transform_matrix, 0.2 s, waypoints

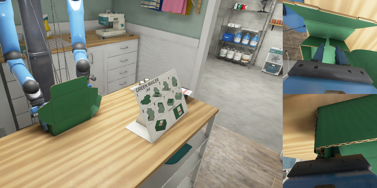R 487 -244 28, 55 1 -84, -3 100 0, 13. L 470 -18 80, 7 -11 -99, 100 3 6, 37. Base. Camera 1361 -560 711, -56 67 -48, 74 67 8
right matrix: -0.838 -0.026 0.545 0.487 -0.024 1.000 0.011 -0.244 -0.545 -0.004 -0.838 0.028; gripper: 0.013
left matrix: -0.026 0.997 0.066 0.470 0.993 0.034 -0.113 -0.018 -0.115 0.063 -0.991 0.080; gripper: 0.037
base: 0.000 0.000 0.000

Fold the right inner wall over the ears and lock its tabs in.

right matrix: -0.839 -0.028 0.543 0.489 -0.023 1.000 0.017 -0.244 -0.543 0.002 -0.840 0.005; gripper: 0.009
left matrix: -0.029 0.999 0.037 0.470 0.994 0.033 -0.104 -0.017 -0.105 0.033 -0.994 0.063; gripper: 0.040
base: 0.000 0.000 -0.001
